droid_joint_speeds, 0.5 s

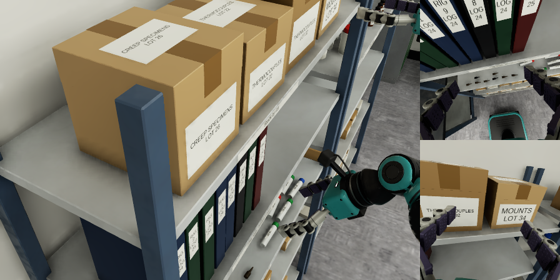R joints 40 -26 62 80 25 104, 455 -398 468, 96 -27 -7, -28 -96 -9, 116. L joints -40 -16 94 148 -59 49, 461 -30 144, 69 1 -73, 1 -100 -1, 116. Torso joints 348. Camera 315 560 807, 40 -67 -62, -86 -50 -1

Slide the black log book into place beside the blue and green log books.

done
